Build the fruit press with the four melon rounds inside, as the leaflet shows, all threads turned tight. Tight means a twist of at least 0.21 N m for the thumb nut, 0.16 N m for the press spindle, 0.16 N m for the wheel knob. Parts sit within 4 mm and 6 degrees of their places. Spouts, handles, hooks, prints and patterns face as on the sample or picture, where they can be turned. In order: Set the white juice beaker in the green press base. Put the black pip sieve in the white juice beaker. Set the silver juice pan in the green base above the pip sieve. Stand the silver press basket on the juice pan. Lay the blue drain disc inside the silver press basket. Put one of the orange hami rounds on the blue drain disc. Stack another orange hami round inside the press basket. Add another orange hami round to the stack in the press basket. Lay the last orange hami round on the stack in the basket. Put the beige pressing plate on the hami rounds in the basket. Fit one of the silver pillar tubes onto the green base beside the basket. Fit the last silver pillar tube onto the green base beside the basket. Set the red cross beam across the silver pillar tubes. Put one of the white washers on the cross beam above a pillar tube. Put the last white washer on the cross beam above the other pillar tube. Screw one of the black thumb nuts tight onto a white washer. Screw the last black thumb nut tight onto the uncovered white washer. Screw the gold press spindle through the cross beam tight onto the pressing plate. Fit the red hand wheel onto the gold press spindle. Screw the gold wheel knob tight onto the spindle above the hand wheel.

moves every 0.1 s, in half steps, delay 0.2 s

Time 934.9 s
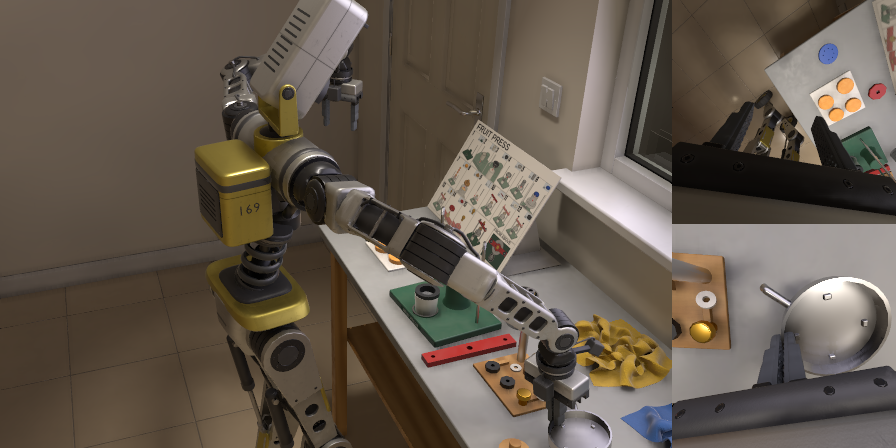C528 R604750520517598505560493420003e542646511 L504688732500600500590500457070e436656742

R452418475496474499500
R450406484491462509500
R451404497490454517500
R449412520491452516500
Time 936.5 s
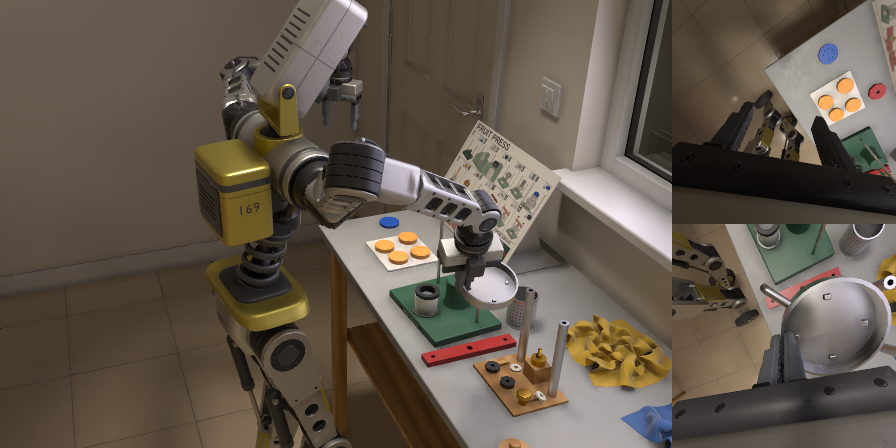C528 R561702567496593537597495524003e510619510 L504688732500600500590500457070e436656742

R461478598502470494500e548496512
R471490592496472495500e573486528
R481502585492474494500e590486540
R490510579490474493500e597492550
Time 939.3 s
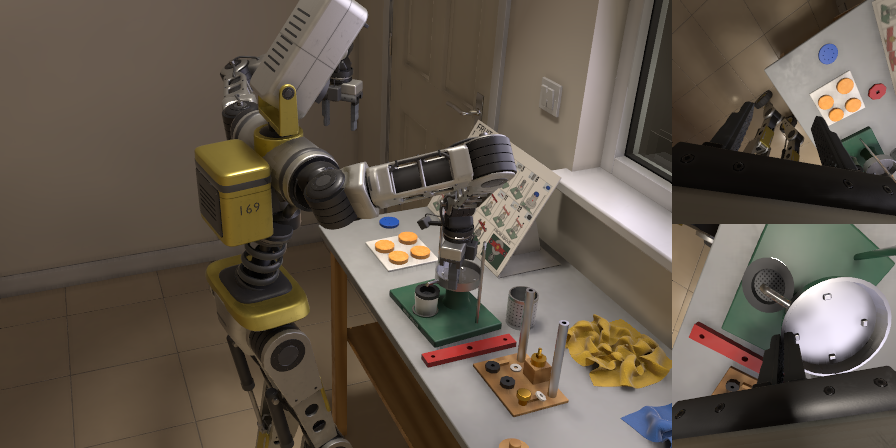C528 R569741617500600500537500593003e572638564 L504688732500600500590500457070e436656742

R499498502500500500515
hold
R500500500
hold
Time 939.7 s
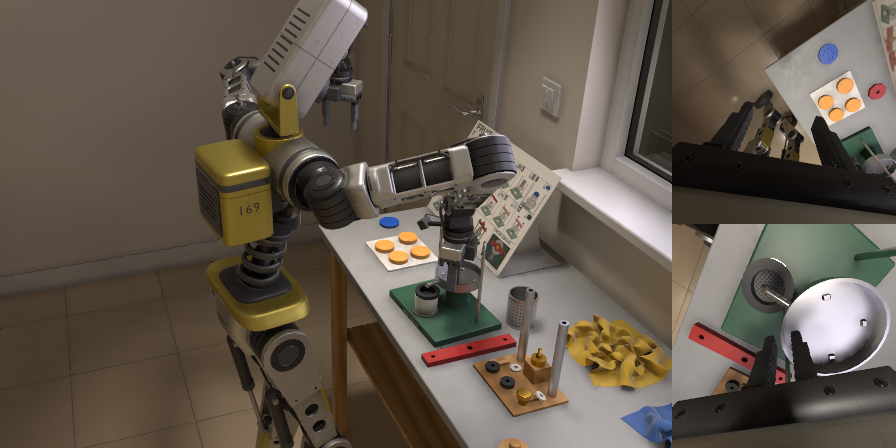C528 R569741618500600500537500593018e572638564 L504688732500600500590500457070e436656742

hold
R500478500
R500452500500504500540
R500424500500530500540
R500406500500556500540
R500404500500564500530
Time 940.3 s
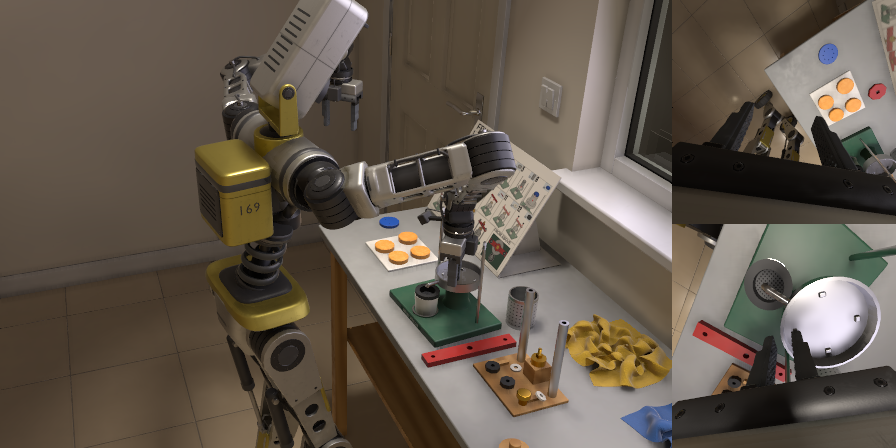C528 R569732618500600500546500589058e569632561 L504688732500600500590500457070e436656742

R498416499500558500500
R500446500500548500500e484478484
R500480500499538502500e500502490
R500514500499534502500e510518497
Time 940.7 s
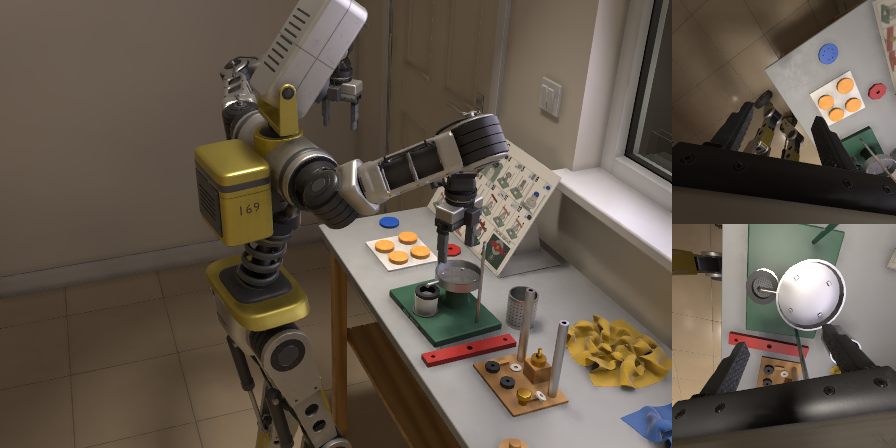C528 R569715618500600501577499564088e563623555 L504688732500600500590500457070e436656742

R500532500500532500500e511520505
R500524500500518500500
hold
hold
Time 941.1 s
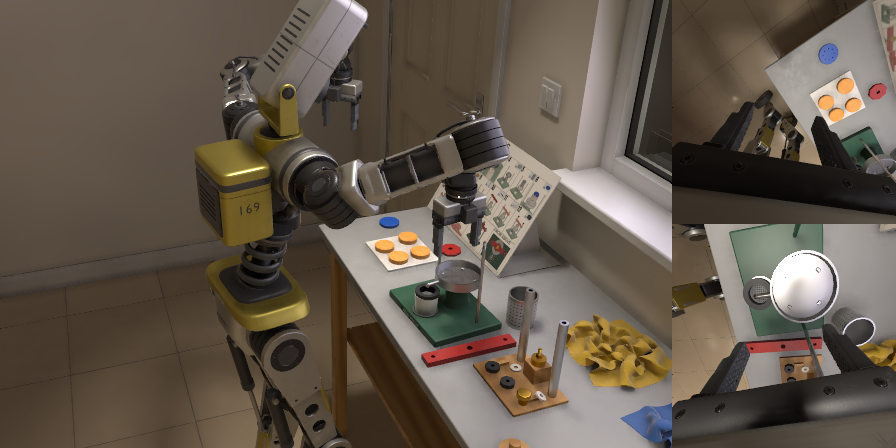C528 R569718617500600500590500543088e565626555 L504688732500600500590500457070e436656742

R500500500500500500500 B500500501
B500500509
B500500524
R500498503 B500500541
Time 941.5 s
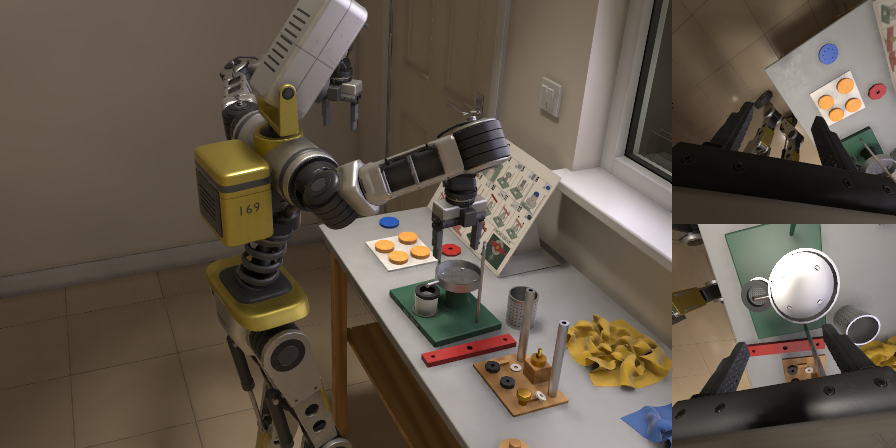C528 R569718619499600500590501544088e566626556 L501688733500600500591500459070e435656742

L496500502 B500500554
R499500502 B500500562
B500500565
B500500563
